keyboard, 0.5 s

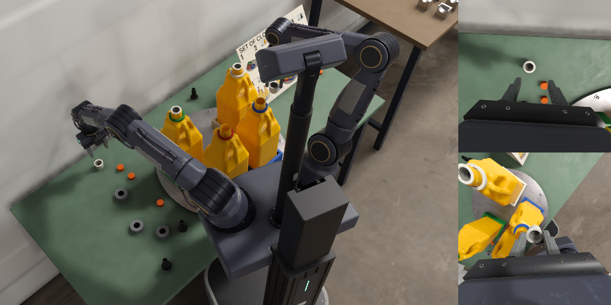R 150 1192 1143, 0 100 0, 99 0 -12, 36. L -514 1519 1103, 0 100 0, 74 0 67, 56. Base. Camera 1620, 0 81 58, 100 0 0

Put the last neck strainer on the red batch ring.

R> a41 r41 s20 x10 L> a15 f16 s3
